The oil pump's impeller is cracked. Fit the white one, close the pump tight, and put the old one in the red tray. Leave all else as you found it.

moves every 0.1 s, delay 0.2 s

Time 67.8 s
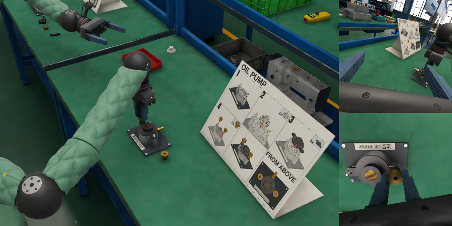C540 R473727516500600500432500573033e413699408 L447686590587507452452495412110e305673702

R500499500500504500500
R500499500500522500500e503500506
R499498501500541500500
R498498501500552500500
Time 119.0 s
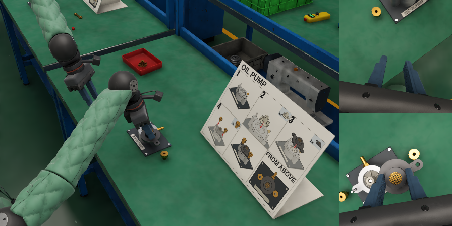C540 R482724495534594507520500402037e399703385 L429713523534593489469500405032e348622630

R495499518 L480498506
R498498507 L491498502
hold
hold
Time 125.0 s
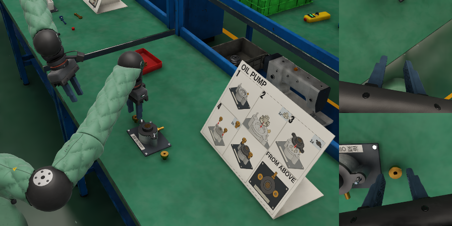C540 R466736530500600500434500575040e417701416 L417712527532594490469500405032e341618636

R498506501
hold
hold
R499498500500500500460
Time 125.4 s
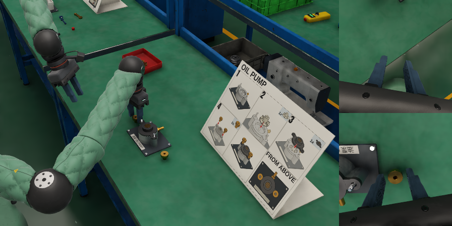C540 R466740530500600500433500574040e417703416 L417712527532594490469500405032e341618636

hold
hold
hold
R499496501
R499493501
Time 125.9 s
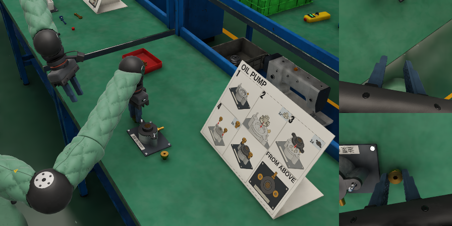C540 R466740530500600500433500574025e417703416 L417712527532594490469500405032e341618636

R498488501
R498484501
R498483501
R499485500
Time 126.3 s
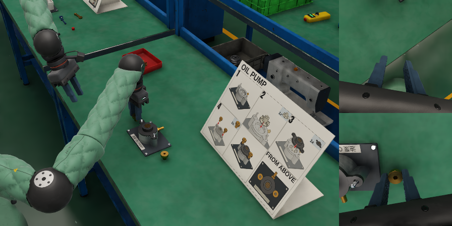C540 R466737530500600500433500574025e417702416 L417712527532594490469500405032e341618636

R499489500
R499493500
hold
R499498501
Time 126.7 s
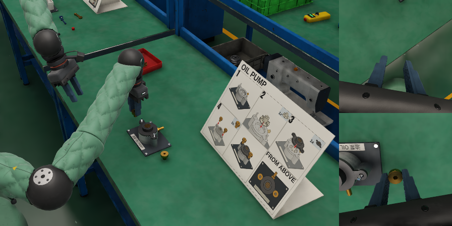C540 R466732530500600500433500574025e417700416 L417712527532594490469500405032e341618636

hold
R499494501
R499487500
R500477497
R502468492
R507470483
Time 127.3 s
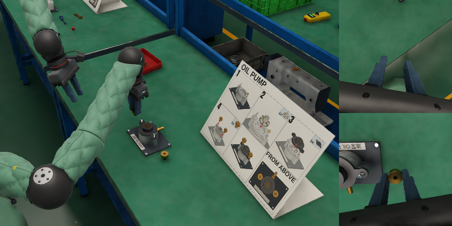C540 R466730530500600500433500574025e417699417 L417712527532594490469500405032e341618636

R513480473
R514492471
R511497476e496499491 L499499500
R505498487
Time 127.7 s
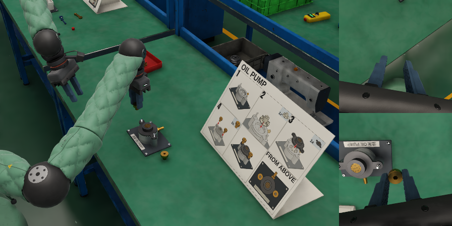C540 R470720524500600500433500574025e416696414 L417712527532594490469500405032e341618636

R501498495
R499498500
hold
hold
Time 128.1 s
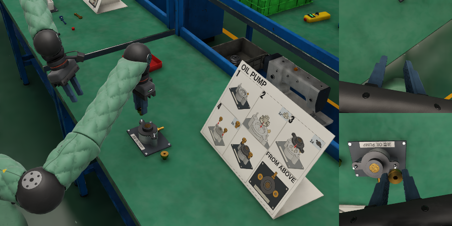C540 R473720517500600500433500574025e414695410 L417712527532594490469500405032e341618636

R499503500
R499509500
R499510501
R498508501
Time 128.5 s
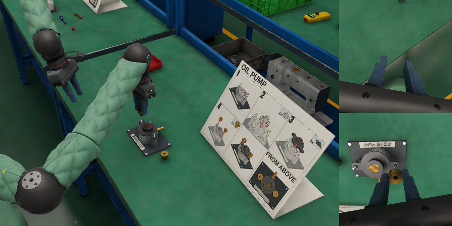C540 R473721516500600500433500574025e414695409 L417712527532594490469500405032e341618636

R498505501
R498505500
R499505501
R499505501
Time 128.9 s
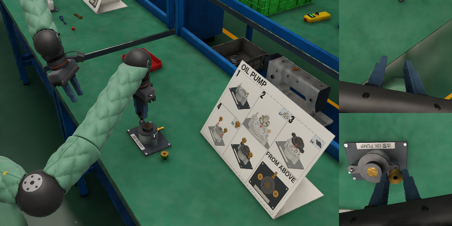C540 R473725517500600500433500574025e414697409 L417712527532594490469500405032e341618636

hold
R499500501500504499500
R499500501500524500500
R499500501500545500500
